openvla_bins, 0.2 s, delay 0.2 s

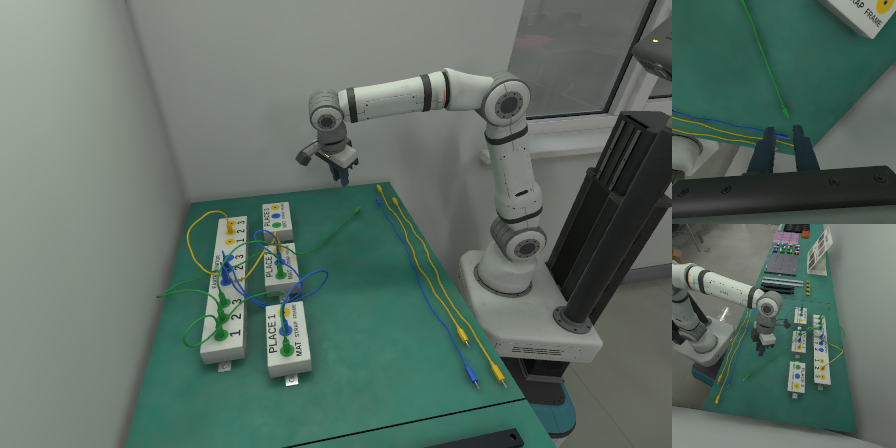R 13 -121 946, 16 55 82, -70 -53 49, 20. Base. Camera 1424, -1 -81 -59

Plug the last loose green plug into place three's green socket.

141 139 161 142 131 105 45 128 128 128
